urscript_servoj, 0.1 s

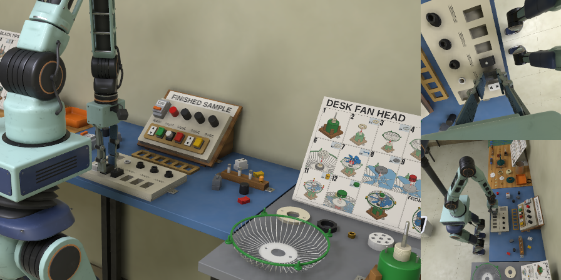R joints -5 30 7 140 -21 10 -58, 328 61 51, 0 0 -100, -100 0 0, 31. Torso joints 401. Base. Camera -805 -987 704, 79 50 -35, 54 -84 5
servoj([-0.0864, 0.5289, 0.1258, 2.4450, -0.3741, 0.1811, -1.0062])
rq_move(198)
set_torso([0.401])
set_base([0.000, 0.000, 0.0000])

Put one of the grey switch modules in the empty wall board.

servoj([-0.1032, 0.5455, 0.1095, 2.4424, -0.3794, 0.1655, -0.9971])
rq_move(254)
set_base([0.000, 0.000, -0.0001])
